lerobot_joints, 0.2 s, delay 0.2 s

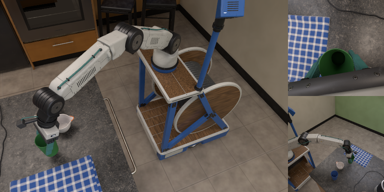R joints -31 53 46 -5 60 -166, 997 412 106, 36 12 -92, 32 -95 0, 72. Camera 816 959 938, -26 -59 -77, -93 38 3
{"j1.pos": -31.3, "j2.pos": 52.5, "j3.pos": 45.8, "j4.pos": -5.3, "j5.pos": 59.8, "j6.pos": -165.5, "grip.pos": 66}

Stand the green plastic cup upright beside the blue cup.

{"j1.pos": -31.0, "j2.pos": 50.2, "j3.pos": 46.6, "j4.pos": -5.8, "j5.pos": 61.5, "j6.pos": -164.3, "grip.pos": 62}
